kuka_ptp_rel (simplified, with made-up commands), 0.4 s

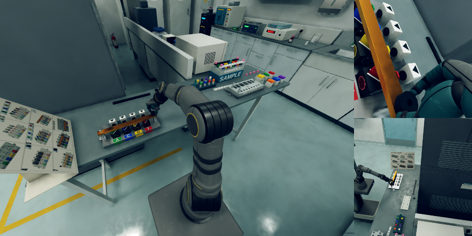R joints 27 14 23 100 26 40 -55, 531 17 103, 1 -1 -100, 85 53 0, 11, tips 11 22 104, 12 56 105, 6 36 58. Torso joints 491. Base. Camera 11 122 584, 62 -31 -72, -45 -89 0

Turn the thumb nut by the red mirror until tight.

PTP_REL {A1 -29.23, A2 -2.96, A3 -21.38, A4 2.93, A5 -42.36, A6 -1.78, A7 72.89}
GRIP(0.0)
SET_thumb({thumb_x 1.3, thumb_y 0.1, thumb_z 0.4})
SET_middle({middle_x 0.1, middle_y 0.1, middle_z -2.8})
